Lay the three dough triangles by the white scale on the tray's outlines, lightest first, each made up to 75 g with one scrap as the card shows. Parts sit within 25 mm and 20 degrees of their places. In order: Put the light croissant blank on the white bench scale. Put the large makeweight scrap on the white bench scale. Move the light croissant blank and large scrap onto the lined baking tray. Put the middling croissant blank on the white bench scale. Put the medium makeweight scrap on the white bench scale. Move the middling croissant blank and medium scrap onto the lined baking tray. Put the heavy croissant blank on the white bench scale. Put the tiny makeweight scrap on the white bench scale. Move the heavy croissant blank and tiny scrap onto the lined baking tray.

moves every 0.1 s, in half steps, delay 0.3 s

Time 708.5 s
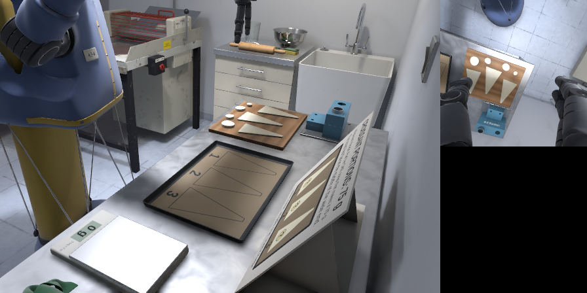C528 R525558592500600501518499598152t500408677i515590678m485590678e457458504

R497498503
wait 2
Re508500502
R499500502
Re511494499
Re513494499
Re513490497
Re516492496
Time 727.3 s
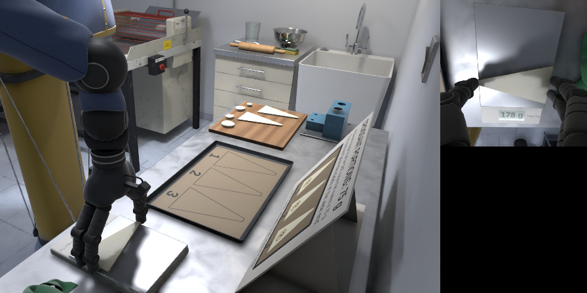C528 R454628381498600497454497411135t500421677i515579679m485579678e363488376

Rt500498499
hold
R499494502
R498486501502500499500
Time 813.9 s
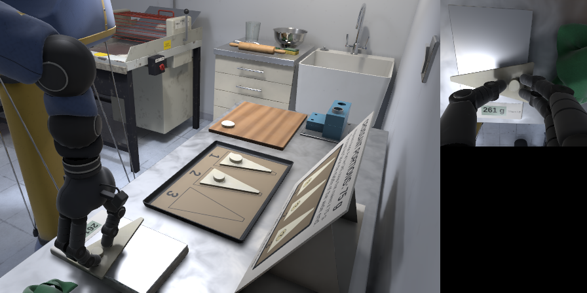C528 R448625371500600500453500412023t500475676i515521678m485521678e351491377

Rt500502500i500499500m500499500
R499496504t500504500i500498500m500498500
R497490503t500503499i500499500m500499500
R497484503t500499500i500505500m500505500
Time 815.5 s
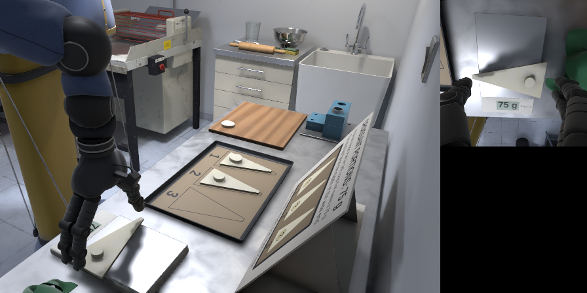C528 R452620379500600500453500412152t500405675i515593676m485593676e354490376

Rt500500499
hold
hold
hold
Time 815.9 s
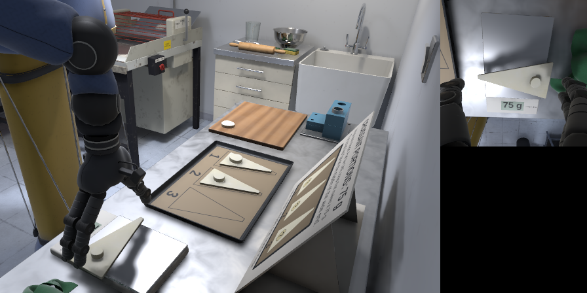C528 R453620381500600500453500412152t500396670i515600673m485600672e355490376

R499496504
hold
R499494504
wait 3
R498510501
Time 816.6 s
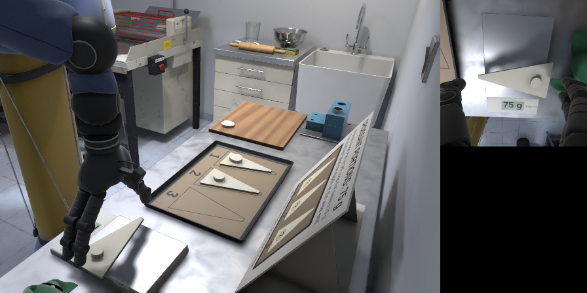C528 R454620381500600500453500412152t500399670i515600673m485600672e355490376

R498522501
R499530502e521498499
R499530504500500500500
R497528503
R495524503t500501501i500494503m500495503
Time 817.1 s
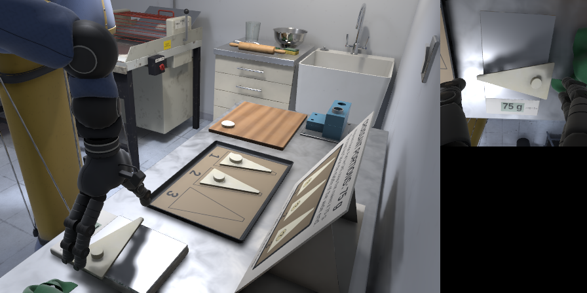C528 R453622381500600500453500412152t500399670i515600673m485600672e356490376

R498510501t500502502i500493504
Rt500503502m500495503
R499496504t500504503i500501500m500495503
Rt500504503i500501499m500495503
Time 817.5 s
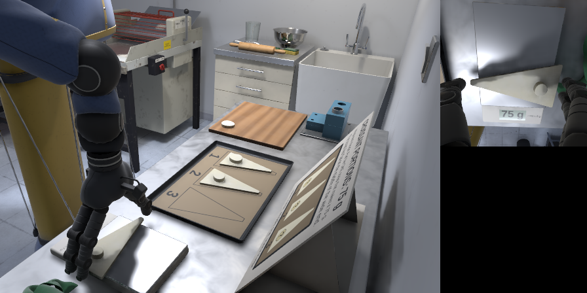C528 R454629381500600500453500412152t500399671i515599673m485599673e360490376

Rt500504502m500499500
Rt500501500i500497501m500497501
Rt500503501i500495503m500495502
R498496501t500505502i500493503m500493503
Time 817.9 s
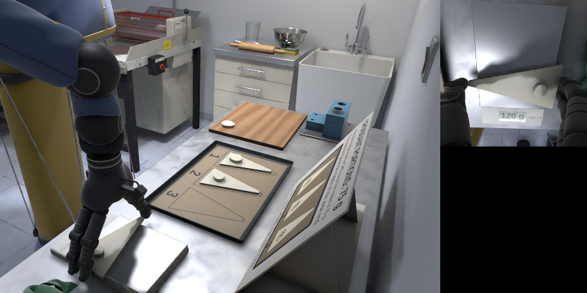C528 R453630381500600500453500412152t500402674i515596675m485595676e360491376

R498486501
R499472504500502500500t500506503m500494503
R506448508500508500500i500497502
R518432517500518500500t500508504i500496503m500493503
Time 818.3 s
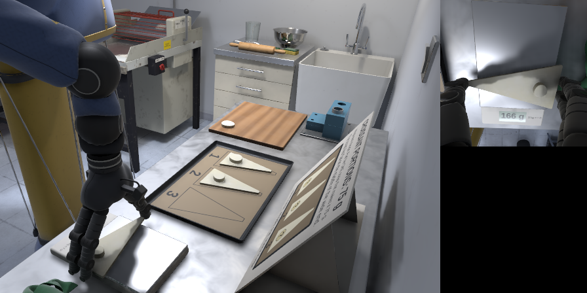C528 R453629381500600500453500412152t500404674i515594676m485593676e360491376

R544436537500540500500t500508504i500494503
R570450558499562502500
R585470568499576502500
R589488571500578500500
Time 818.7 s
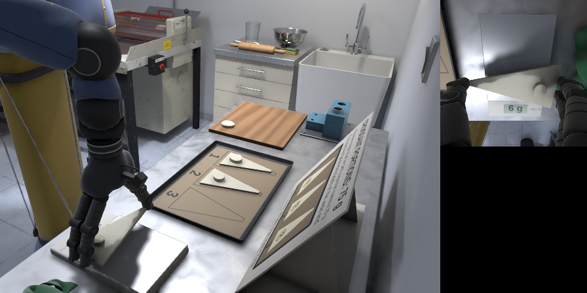C528 R455621383500600500448500415152t500405675i515592677m485592678e357490376

R585496570500580500500
R584496572500580500500
R586496574500580500500t500506502m500493502
R588496575501580498500
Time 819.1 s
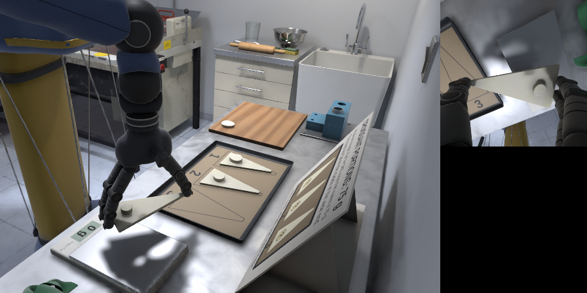C528 R472614395500600500413500451152t500407676i515590678m485590678e374488377

R585512570501578498500
R576538564500570500500e607492534
R554562547500552500500e591500532
R529566524499526498500e556518521
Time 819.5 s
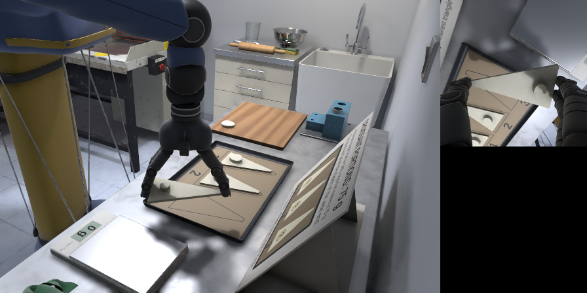C528 R488614408500600500400500500152t500408676i515589679m485589679e395490381

R504562507501508498500
R496544501
R496522499501500498500
hold
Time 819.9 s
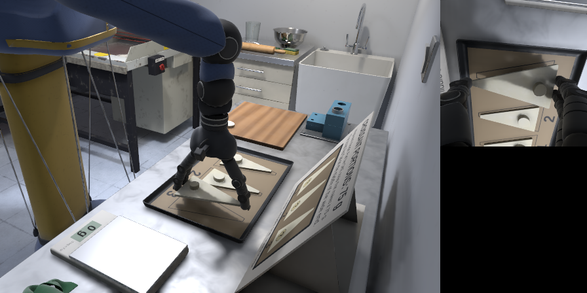C528 R503626419499600500410499544152t500409677i515588679m485587679e413491387

hold
hold
hold
R498498501500502500500t500502501i500499500m500497501
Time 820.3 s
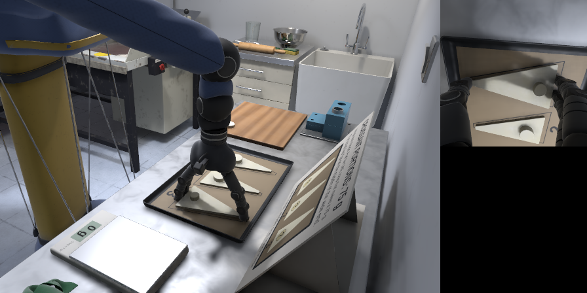C528 R503633419500600500411500545152t500409677i515588679m485587679e414494388

Rt500499500i500499500m500499500
Rt500498499i500502499m500502500
R499498504t500497498i500504498m500503499
Rt500496498i500505498m500505498
